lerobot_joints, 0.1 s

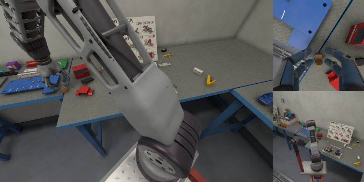R joints -11 35 95 -1 46 100, 914 115 845, 8 0 -100, 3 -100 0, 33, tips 18 -25 146, 18 25 146, -18 24 146, -18 -24 146. Torso joints 300. Base. Camera 299 134 1271, 48 -48 -73, -71 -70 0
{"j1.pos": -11.2, "j2.pos": 35.0, "j3.pos": 94.6, "j4.pos": -1.3, "j5.pos": 45.6, "j6.pos": 100.2, "grip.pos": 26, "thumb_x.pos": 18.4, "thumb_y.pos": -24.5, "thumb_z.pos": 146.3, "index_x.pos": 18.4, "index_y.pos": 24.8, "index_z.pos": 146.2, "middle_x.pos": -18.4, "middle_y.pos": 24.4, "middle_z.pos": 146.3, "ring_x.pos": -18.4, "ring_y.pos": -24.1, "ring_z.pos": 146.4, "t1.pos": 299.7, "forward.pos": 0.0, "left.pos": 0.0, "turn_left.pos": 0.0}

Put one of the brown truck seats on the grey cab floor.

{"j1.pos": -11.0, "j2.pos": 33.7, "j3.pos": 91.9, "j4.pos": -0.4, "j5.pos": 52.8, "j6.pos": 99.4, "grip.pos": 27, "thumb_x.pos": 18.4, "thumb_y.pos": -24.4, "thumb_z.pos": 146.3, "index_x.pos": 18.4, "index_y.pos": 25.1, "index_z.pos": 146.3, "middle_x.pos": -18.4, "middle_y.pos": 24.7, "middle_z.pos": 146.2, "ring_x.pos": -18.4, "ring_y.pos": -24.5, "ring_z.pos": 146.3, "t1.pos": 299.7, "forward.pos": 0.1, "left.pos": 0.1, "turn_left.pos": 0.0}
